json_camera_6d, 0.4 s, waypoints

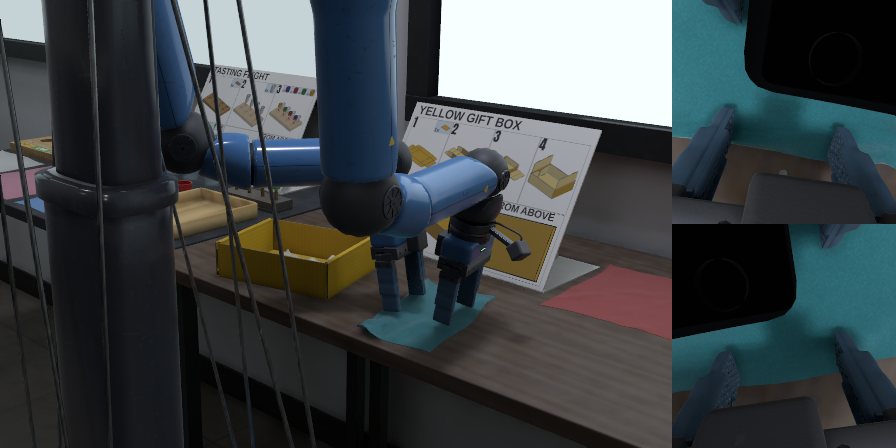R 188 130 1405, -14 92 36, 53 -24 81, 77. L 111 116 1450, 13 97 20, -54 24 -81, 76. Base. Camera 553, 1 -96 -29
{"right": {"position": [0.188, 0.130, 1.405], "rotation": [-0.837, -0.305, 0.453, 0.529, -0.243, 0.813], "gripper": 0.077}, "left": {"position": [0.111, 0.116, 1.450], "rotation": [0.834, 0.002, -0.551, -0.535, 0.242, -0.809], "gripper": 0.076}, "base": [0.000, 0.000, 0.000]}

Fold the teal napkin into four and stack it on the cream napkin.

{"right": {"position": [0.187, 0.139, 1.409], "rotation": [-0.836, -0.305, 0.456, 0.531, -0.245, 0.811], "gripper": 0.076}, "left": {"position": [0.112, 0.126, 1.453], "rotation": [0.834, 0.001, -0.551, -0.535, 0.243, -0.809], "gripper": 0.076}, "base": [0.000, 0.000, 0.000]}
